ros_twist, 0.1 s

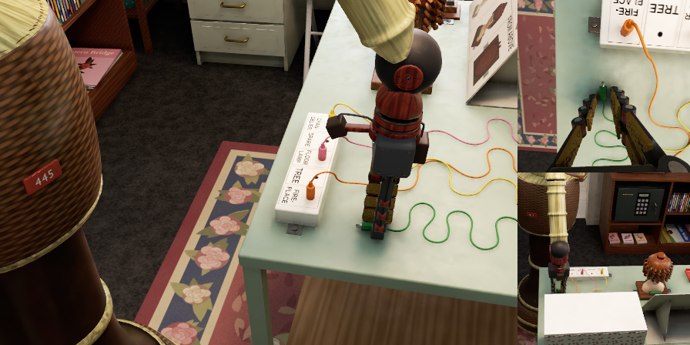R 557 315 22, -7 -5 -100, -51 86 0, 26. Camera 905 -325 723, -52 57 -64, 77 63 -7

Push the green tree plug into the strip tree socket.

twist: {linear: {x: -0.002, y: 0.003, z: -0.001}, angular: {x: 0.01, y: 0.00, z: -0.04}}
gripper: {position: 0.000}
